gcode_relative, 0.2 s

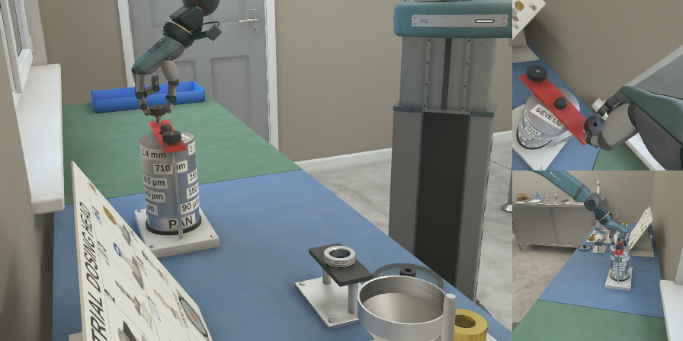R 640 -456 243, 0 0 -100, 77 -64 0, 15, tips 15 26 124, 15 67 125, 7 45 63. Base. Camera 1553 210 494, -85 -42 -33, -43 90 -4

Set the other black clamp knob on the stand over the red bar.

G91 G1 X0.3 Y0.0 Z-4.8 A0.0 B0.0 C0.0 S0.2
